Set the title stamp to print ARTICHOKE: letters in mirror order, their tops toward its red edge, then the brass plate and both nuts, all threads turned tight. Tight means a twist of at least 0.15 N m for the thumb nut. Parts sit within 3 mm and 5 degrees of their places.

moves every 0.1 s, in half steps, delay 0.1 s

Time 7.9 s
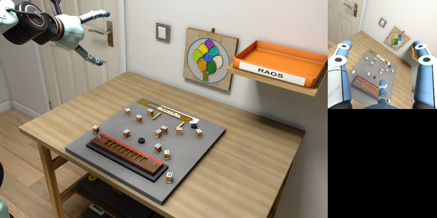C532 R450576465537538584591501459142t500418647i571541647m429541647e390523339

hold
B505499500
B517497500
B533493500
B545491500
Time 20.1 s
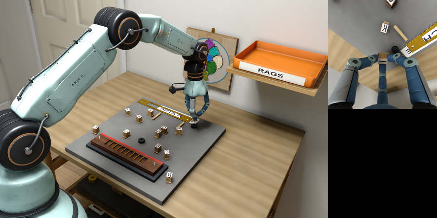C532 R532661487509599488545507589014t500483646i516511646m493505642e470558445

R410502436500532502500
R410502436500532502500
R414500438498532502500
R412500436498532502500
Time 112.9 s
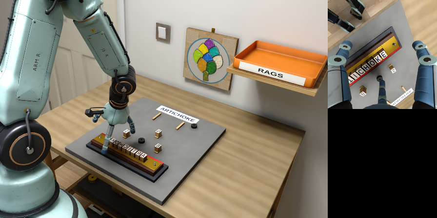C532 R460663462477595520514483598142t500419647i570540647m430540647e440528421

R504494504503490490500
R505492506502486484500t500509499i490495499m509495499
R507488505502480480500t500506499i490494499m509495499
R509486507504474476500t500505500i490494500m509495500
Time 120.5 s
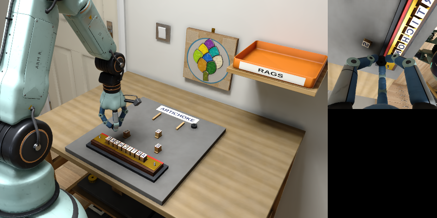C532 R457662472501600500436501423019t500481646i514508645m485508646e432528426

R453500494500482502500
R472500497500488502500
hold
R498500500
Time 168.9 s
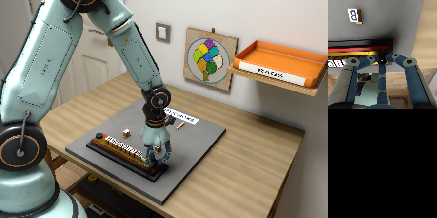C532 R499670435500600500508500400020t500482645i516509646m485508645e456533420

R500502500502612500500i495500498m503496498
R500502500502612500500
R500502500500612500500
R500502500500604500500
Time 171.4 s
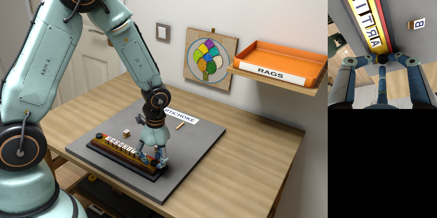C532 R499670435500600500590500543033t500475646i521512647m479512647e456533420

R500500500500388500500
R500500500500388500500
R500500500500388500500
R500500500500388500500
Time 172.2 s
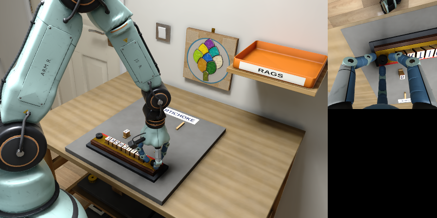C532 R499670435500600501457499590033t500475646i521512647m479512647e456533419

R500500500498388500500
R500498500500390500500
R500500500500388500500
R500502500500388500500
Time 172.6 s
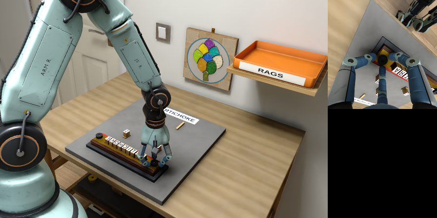C532 R499670435500600500402500518033t500475646i521512647m479512647e456533419

R500502502496396500500t500505500i496497500m505497500
R500500504496438498500
R498500502498478498500t500505500i496497500
Rt500501500i499499500
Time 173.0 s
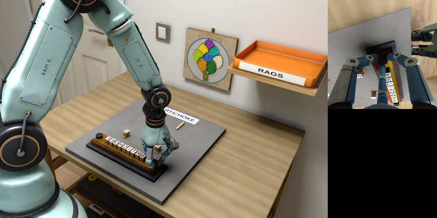C532 R499670435501600498402500479024t500480646i518510647m483510647e456533420

Rt500503498i494497497m506497497
Rt500508496i489494494m511494494
Rt500505498i492496496m509495496
Rt500506498i491495496m510494495
R502500500502508502500t500507497i489494495m512494494
R502502498504546502500i488494494m513493493
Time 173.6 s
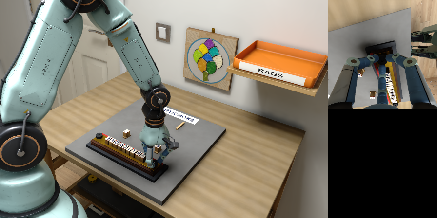C532 R499670435500600500401500487020t500483645i516509646m484509646e456533420

R502502496504586500500
R502500498502606500500t500508496i487493493m514492492
R500500498500612500500t500510496i485492492m516491491
R500502498500614500500t500511495i483491491m518490490
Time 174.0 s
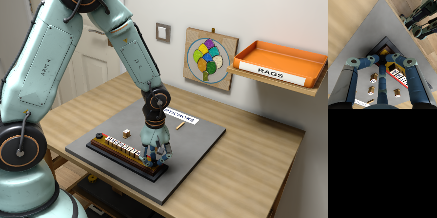C532 R499670435501600500420500560019t500484645i515509645m485509646e456533420

R500502498500612502500
R500502498500614502500
R500502498500614500500t500509496i485492492m516491491
R500502498500612500500t500504498i490495495m510494494
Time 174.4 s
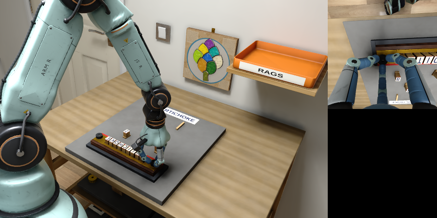C532 R500670435501600500492500600018t500484645i516508645m485509646e456533420

R500502500500612500500t500501500i495498498m505497498
R500502500500612500500
R500502500500612500500
R500502500502612500500t500502499i493499498m504497498
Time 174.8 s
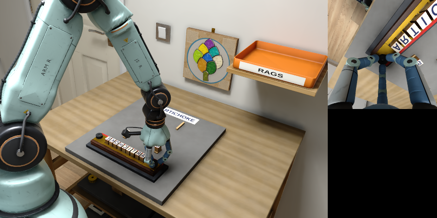C532 R500670435500600500568500573020t500482646i517508646m485509646e456533420

R500502500502612500500
R500502500500612500500
R500502500500612500500m504498498
R500502500502612500500
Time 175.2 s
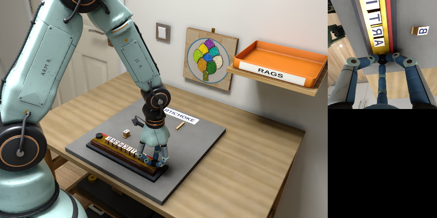C532 R499670435500600499600500498020t500482646i516508646m485508646e456533420

R500502500502612500500
R500502500500612500500
R502502500500610500500
R502502500500612500500
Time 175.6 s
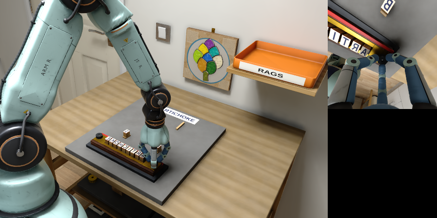C532 R499670435500600499573500432020t500482646i516508646m485508646e456533420

R502502500500614500500
R502502500502612500500
R502502500502610500500
R502502500500612500500
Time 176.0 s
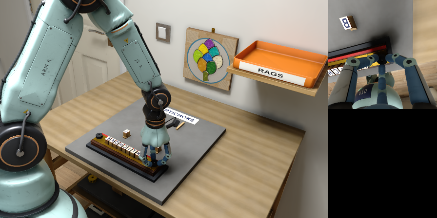C532 R499670435500600500498500400020t500481646i515508646m484508646e456533420

R502502500500614500500
R502502500500614500500
R502502500500604500500
R500502500500564500500
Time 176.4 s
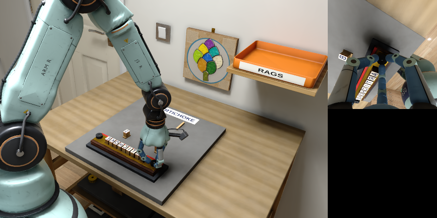C532 R499670435500600500422500438020t500482646i515509646m484509646e456533420

R500502500500522500500
R502502498500504500500
hold
Ri497499498m505498498
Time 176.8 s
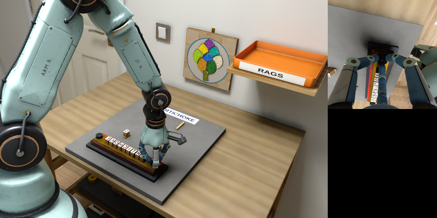C532 R499670435500600500419500442020t500482646i515509646m483509646e456533420

Rt500501500i499499500m502499500
R500500500500492500500t500499500i501501500m499501500
R500500500500454500500t500497500i503502500m497502500
R500500498498412500500t500496500i503502500
R500500500498394500500
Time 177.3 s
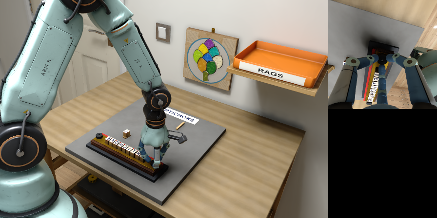C532 R499670435499600500435500424024t500480646i517510646m482510646e456533420

R500500500500390500500i503501500m498501500
R500500500500388500500t500498500i503501500m498501500
R500500500500390500500m499501500
R500500500500390500500t500498501i502501501
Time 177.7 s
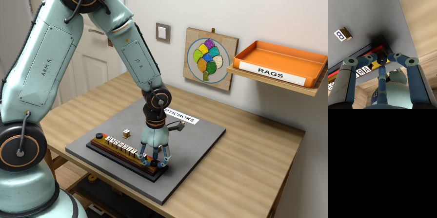C532 R499670435500600499511499401030t500477646i520511646m479511646e456533420

R500500500500392500500
R500500500500390500500
R500500500500390500500
R500500500500390500500
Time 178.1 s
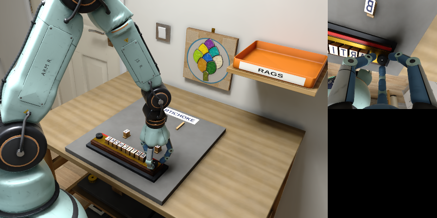C532 R499670435500600499580500440033t500475647i522512647m479512646e456533420

R500500500500390500500m499501500
R500500500500392500500
R500500500500390500500
R500500500498390500500
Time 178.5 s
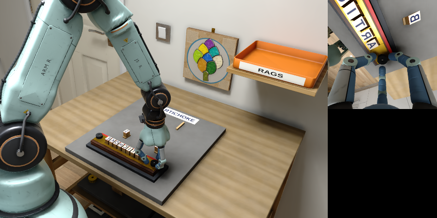C532 R499670435500600500598500518033t500475647i522512647m479512646e456533420

R500500500498390500500
R500500500500390500500
R500502500500390500500
R500502500500390500500
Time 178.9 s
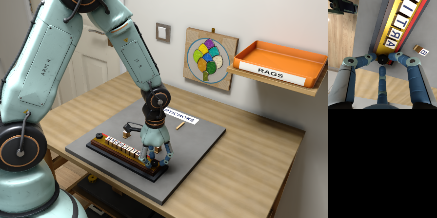C532 R499670435500600500544500590034t500475647i522512647m478512646e456533420

R500502500500398500500t500505500i495497500m504498500
R500502500500436500500
R500502500500476500500t500505500i495497500
Rt500504500i496498500m504498500
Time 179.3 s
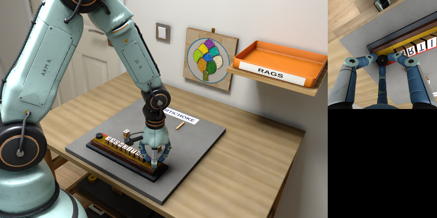C532 R499670435500600501496499600026t500480647i518510647m481511646e456533420

Rt500501500i498499499m501500500
Rt500505497i493496496m506497497
Rt500507496i489494494m509495495
Rt500505498i492495496m506496497
Rt500506497i490494495m508495496
Rt500509496i486491493m512493494
R500498500500506500500t500511495i485491492m513492493
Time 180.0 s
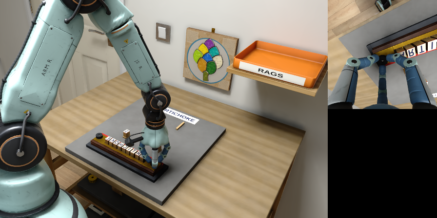C532 R499671435500600501496499600020t500483646i516509646m484510645e456533420

R500498500500544500500
R500500500500586500500m511492494
R500500500500606500500i485491491m512491493
R500498500500610500500t500512494i483490490m514490492
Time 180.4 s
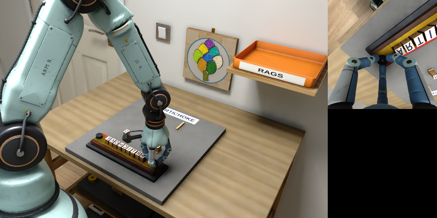C532 R499671435500600500547500588020t500483646i516509646m485510645e456533420

R500498500500610500500t500514494i481489489m516489491
R500500498500610500500t500514493i480489488m516489490
R500500498500612500500
R500500500502610500500i481489489m515489491
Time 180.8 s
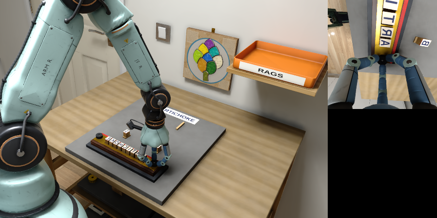C532 R499671435500600499597500525019t500483646i516509646m486509645e456533420

R500500500502610500500
R500500498500610500500i482490489m514490491
R500500500500610500500
R500500500502608500500t500512494i483492491m511491493
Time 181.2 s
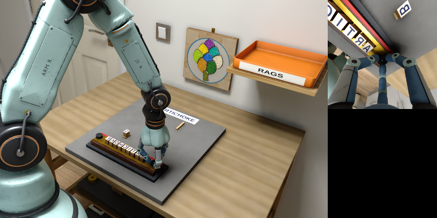C532 R499671435500600499589500455019t500483646i516508646m486510645e456533420

R502500500502610500500t500511495i485493492m509491494
R502500500500604500500t500507497i490496496m505493497
R500500500500564500500t500503499i496499499m502498499
Rt500499500i499502500m499500500
